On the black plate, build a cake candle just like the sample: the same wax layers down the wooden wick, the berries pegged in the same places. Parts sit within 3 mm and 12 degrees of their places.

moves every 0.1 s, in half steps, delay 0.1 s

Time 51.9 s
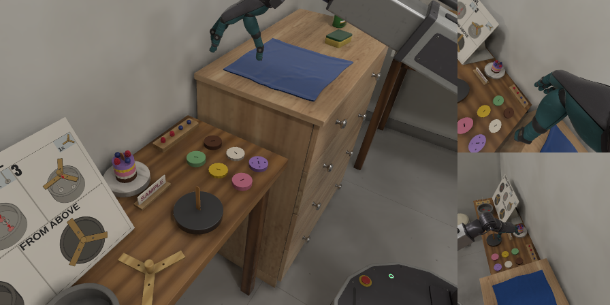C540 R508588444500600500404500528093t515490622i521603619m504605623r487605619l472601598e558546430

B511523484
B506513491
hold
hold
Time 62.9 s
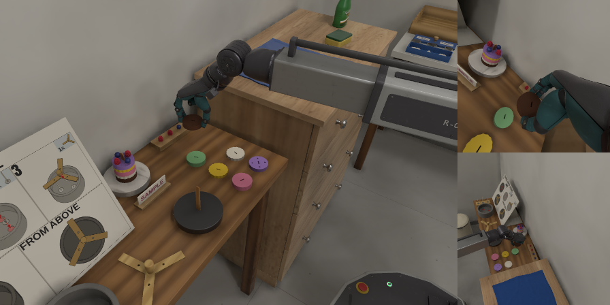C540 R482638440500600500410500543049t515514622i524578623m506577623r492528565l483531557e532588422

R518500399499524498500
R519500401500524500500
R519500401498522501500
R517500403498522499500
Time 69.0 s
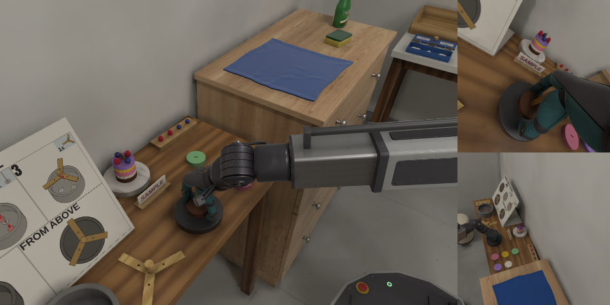C540 R490663389500600499431501572071t515503621i524588623m506590623r492529572l482531563e536609371

Rt500504501m501503500r500501503l500501504
Rr500501503l500501502
Rt500502500m501501500l500501502
Rt500503500m500498500r500501501l500501503
Rt500509500i500497500m499494500r500500497l501500500
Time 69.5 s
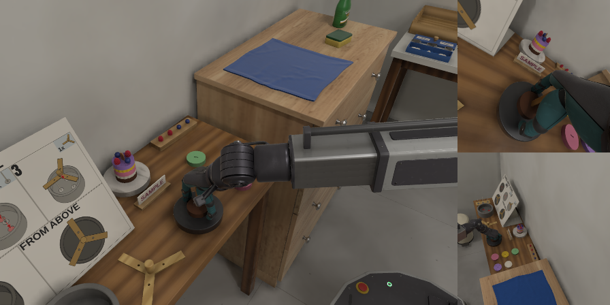C540 R490663389501600499431501572071t515505622i524589623m507593623r491531577l482532568e536609371

Rt500514500i500494501m499491500r500499496l501499496
Rt500514499m500491499r500499496
Ri500495500m500493499r500499496l501499496
Rt500493500i500504499m500503500r500501503l500500504
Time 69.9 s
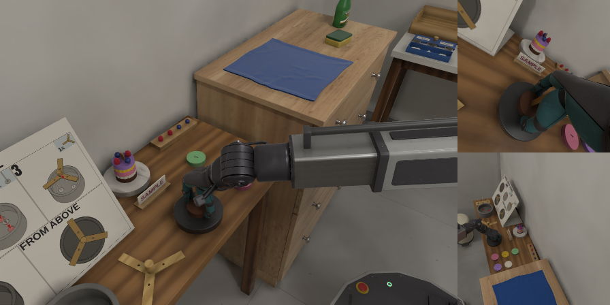C540 R490663389501600499431501572055t515514622i524583624m506584622r491530574l483531565e536609371

Rt500491500r500501503l499501507
Rt500490500r500501503
R501498502t500492500i500502500r500501501l500501502
R500478500r500500501l500501501
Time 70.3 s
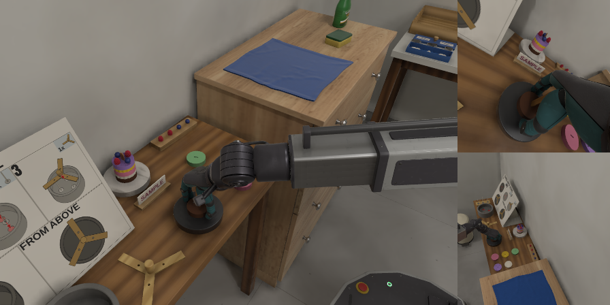C540 R489663389501600499431501572066t515506622i524587623m506587623r491531577l482532570e536609371

R500452500t500501500
R501428502t500503500
R502412508t500503500
R508414529
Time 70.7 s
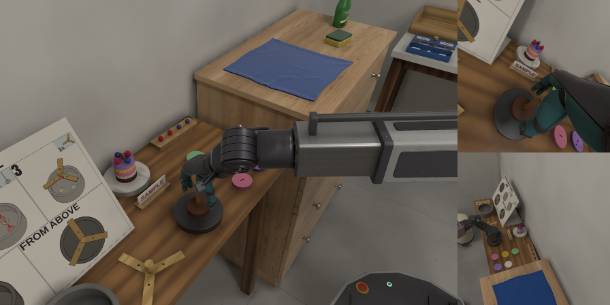C540 R490651389500600499431501572067t515506622i524588623m506588623r492531579l481532571e536601371

R520430553500502500500t500501500
R528464573500504500500
R535496590500504500500
R536520594
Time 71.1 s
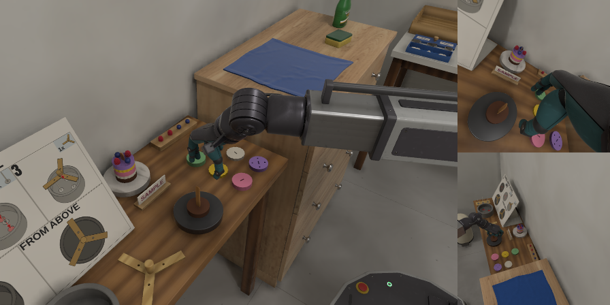C540 R494639401500600499432501573066t515507622i524588623m506588623r492531579l481532571e540588379

R535532592502504499500
R533538590502504499500
R532544587500504500500
R534546586500504500500
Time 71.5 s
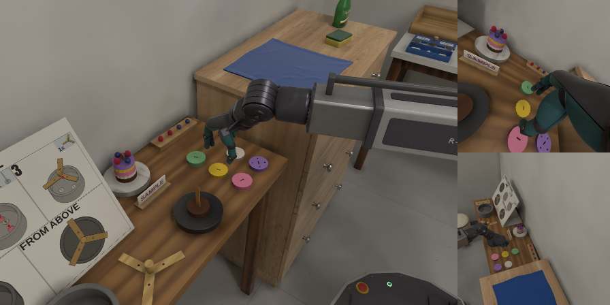C540 R502646421500600499434501575066t515507622i524588623m506588623r492531579l481532571e546593395

R534546586502504499500
R533544584
R531540576502504499500
R524532562
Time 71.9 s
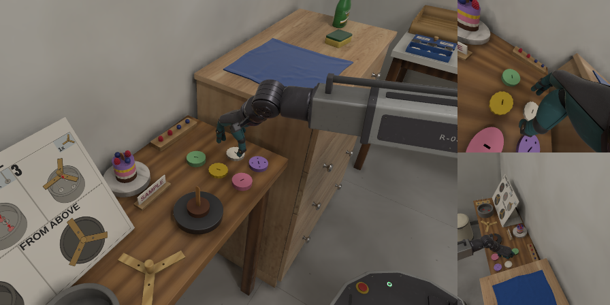C540 R509656440500600499436501577066t515507622i524588623m506588623r492531579l481532571e552602410

R517524543
R507512523
hold
hold
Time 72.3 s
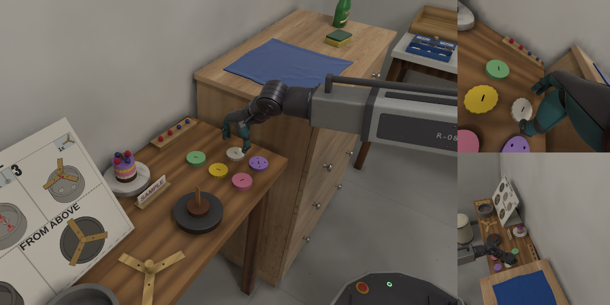C540 R512660448500600500436501577066t515507622i524588623m506588623r492531579l481532571e555606418

R500500500
hold
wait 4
R500514500
R502528499
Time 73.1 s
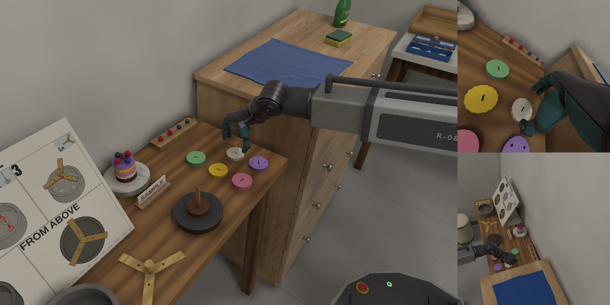C540 R512660447500600500436500577066t515507622i524588623m506588623r492531579l481532571e555606418

R501534502
R501530502
R500524500
R500518500
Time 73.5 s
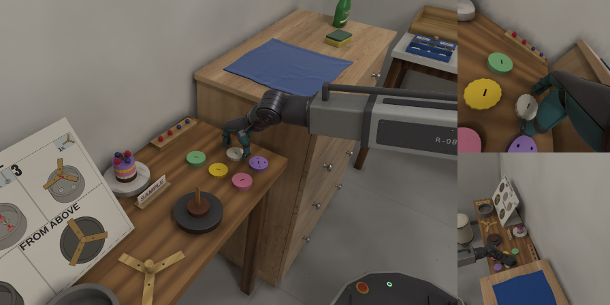C540 R513667447501600500436500577066t515507622i524588623m506588623r492531579l481532571e555612418

hold
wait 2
Rt500503500i500496500m500496500
Rt500507500i500492500m500493500
Rt500510500i500490500m500490500
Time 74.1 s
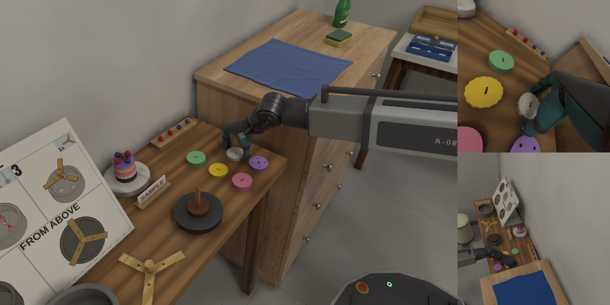C540 R513669447501600500437501577064t515507622i524587623m506587623r492531579l481532571e555613418

Rt500511500i500495500m500495500
R499504502t500509500i500495500m500495500
Rt500500499i500498500m500499500r500500499
Rt500505499i500495500m500497499r500499497l501499498
